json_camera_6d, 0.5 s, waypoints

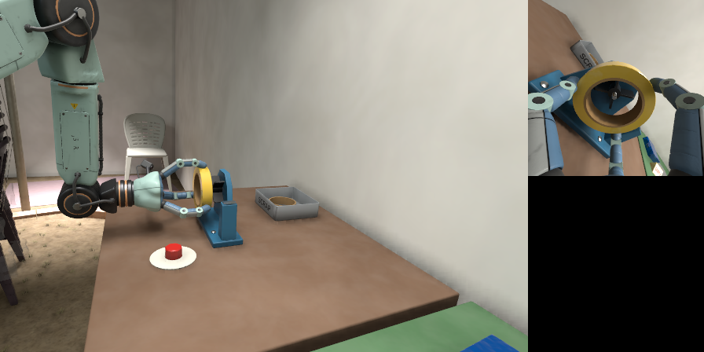R -156 33 737, 91 -3 41, 39 -25 -89, 104, tips 0 -63 147, 51 30 147, -50 29 146. Base. Camera 327, 8 -96 -25
{"arm": {"position": [-0.156, 0.033, 0.737], "rotation": [-0.130, -0.968, 0.214, 0.391, -0.249, -0.886], "gripper": 0.104, "thumb": [0.000, -0.063, 0.147], "index": [0.051, 0.030, 0.147], "middle": [-0.050, 0.029, 0.146]}, "base": [0.000, 0.000, 0.000]}

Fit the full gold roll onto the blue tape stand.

{"arm": {"position": [-0.151, 0.033, 0.739], "rotation": [-0.130, -0.968, 0.213, 0.395, -0.247, -0.885], "gripper": 0.089, "thumb": [0.000, -0.039, 0.146], "index": [0.021, 0.011, 0.143], "middle": [-0.020, 0.010, 0.141]}, "base": [0.000, 0.000, 0.000]}
